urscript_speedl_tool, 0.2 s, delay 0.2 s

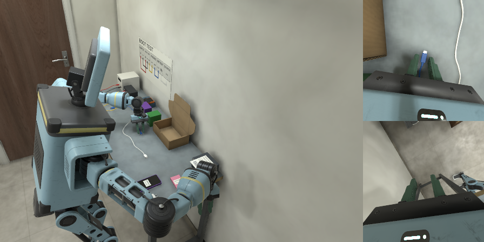R 176 941 659, 7 96 -26, -96 0 -28, 36. L -204 1043 1332, 12 94 -32, -93 0 -36, 24. Base. Camera 1907, 4 57 82, 100 -7 0

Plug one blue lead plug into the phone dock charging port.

speedl(in_tool([0.000, 0.000, 0.000, 0.00, 0.00, 0.00]), a=5) # right
rq_move(170) # right
speedl(in_tool([0.000, 0.000, 0.000, 0.00, 0.00, 0.00]), a=5) # left
rq_move(254) # left
set_base([0.000, 0.000, 0.00])
